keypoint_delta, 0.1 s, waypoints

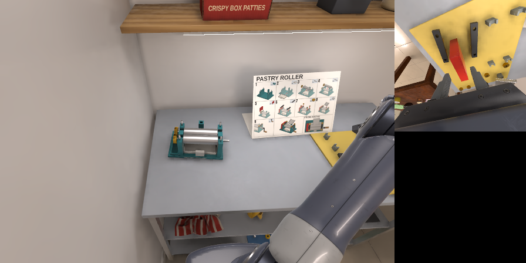R 687 570 452, 40 92 0, -4 2 100, 48. Base. Head -3 46. Camera 718, 0 72 69, 100 0 0

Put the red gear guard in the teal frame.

R515506494506499505505497505 B500500500
